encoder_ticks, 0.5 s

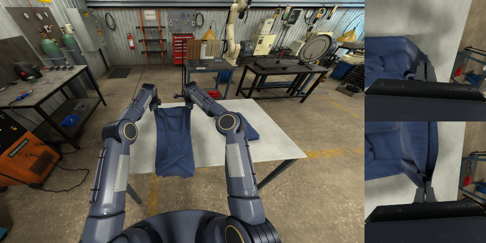R joints -3 67 33 33 -60 68 -64, 764 -122 1080, 44 -2 -90, 90 -4 44, 4. L joints -12 68 2 26 -27 65 102, 773 105 1078, 44 -2 -90, 90 -4 44, 4. Torso joints 589. Base. Camera 59 -9 1608, 73 -8 -68, -10 -99 0
2011,2807,2429,2424,1362,2823,1316,4,1911,2827,2072,2339,1744,2787,3208,4,589,0,0,2048

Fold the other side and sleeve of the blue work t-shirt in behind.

2050,2687,2413,2663,1347,2741,1440,1,1891,2677,2045,2619,1724,2645,3289,2,589,0,0,2048
